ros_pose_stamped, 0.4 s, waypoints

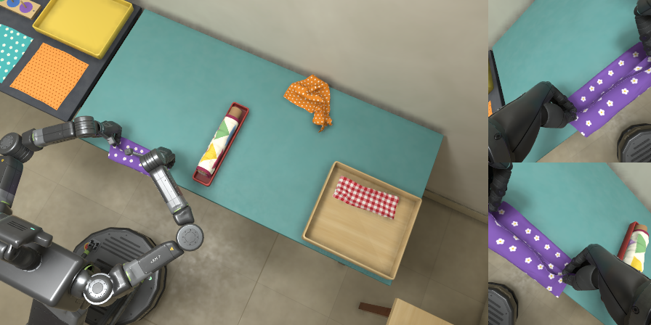R 547 -125 49, -33 3 -94, 93 14 -33, 0, tips 15 39 126, 22 52 126, 4 48 127, -13 47 122, -27 49 109. L 552 90 53, -34 -3 -94, -94 12 33, 0, tips 15 -40 125, 21 -51 126, 4 -49 127, -13 -47 121, -27 -48 109. Base. Camera 291 -616 1626, 25 11 -96, 43 -90 1
right_pose: {position: {x: 0.5466, y: -0.1246, z: 0.0489}, orientation: {x: -0.648, y: -0.743, z: 0.101, w: 0.136}}
right_gripper: {position: 0.0000}
right_thumb: {thumb_x: 0.0149, thumb_y: 0.0394, thumb_z: 0.1256}
right_index: {index_x: 0.0222, index_y: 0.0518, index_z: 0.1261}
right_middle: {middle_x: 0.0039, middle_y: 0.0484, middle_z: 0.1266}
right_ring: {ring_x: -0.0127, ring_y: 0.0473, ring_z: 0.1218}
right_little: {little_x: -0.0275, little_y: 0.0488, little_z: 0.1092}
left_pose: {position: {x: 0.5520, y: 0.0896, z: 0.0526}, orientation: {x: 0.655, y: -0.736, z: -0.100, w: 0.139}}
left_gripper: {position: 0.0000}
left_thumb: {thumb_x: 0.0145, thumb_y: -0.0402, thumb_z: 0.1253}
left_index: {index_x: 0.0211, index_y: -0.0514, index_z: 0.1260}
left_middle: {middle_x: 0.0045, middle_y: -0.0494, middle_z: 0.1266}
left_ring: {ring_x: -0.0126, ring_y: -0.0465, ring_z: 0.1215}
left_little: {little_x: -0.0271, little_y: -0.0484, little_z: 0.1095}
base: {forward: 0.0000, left: 0.0000, turn_left: 0.000}

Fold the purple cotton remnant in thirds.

right_pose: {position: {x: 0.5567, y: -0.1252, z: 0.0365}, orientation: {x: -0.647, y: -0.736, z: 0.116, w: 0.163}}
right_thumb: {thumb_x: 0.0164, thumb_y: 0.0557, thumb_z: 0.1201}
right_index: {index_x: 0.0207, index_y: 0.0431, index_z: 0.1232}
right_middle: {middle_x: 0.0045, middle_y: 0.0437, middle_z: 0.1241}
right_ring: {ring_x: -0.0127, ring_y: 0.0481, ring_z: 0.1218}
right_little: {little_x: -0.0274, little_y: 0.0494, little_z: 0.1091}
left_pose: {position: {x: 0.5635, y: 0.0894, z: 0.0381}, orientation: {x: 0.654, y: -0.729, z: -0.114, w: 0.165}}
left_thumb: {thumb_x: 0.0159, thumb_y: -0.0558, thumb_z: 0.1197}
left_index: {index_x: 0.0207, index_y: -0.0427, index_z: 0.1231}
left_middle: {middle_x: 0.0048, middle_y: -0.0439, middle_z: 0.1237}
left_little: {little_x: -0.0270, little_y: -0.0484, little_z: 0.1095}
